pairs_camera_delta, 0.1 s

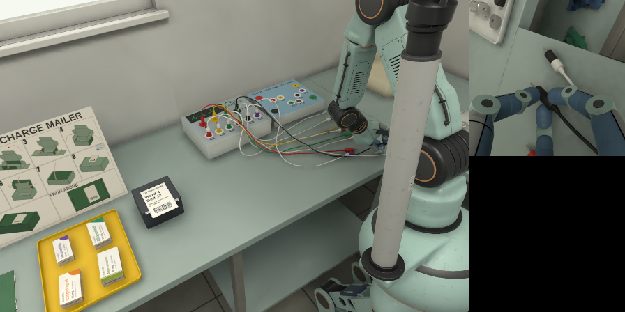R 510 -43 1150, 71 35 60, -62 71 32, 11, tips 0 -18 146, 12 3 145, -11 2 144. Base. Camera 785, -6 -75 -65

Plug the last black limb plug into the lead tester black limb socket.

position x=+0 y=-4 z=-3 rotation rx=+0.0 ry=+0.0 rz=-0.1 grip=-11 thumb thumb_x=+0 thumb_y=+0 thumb_z=+0 index index_x=-13 index_y=+0 index_z=-6 middle middle_x=+14 middle_y=-1 middle_z=-6 | base forward=+0 left=+0 turn_left=+0.0
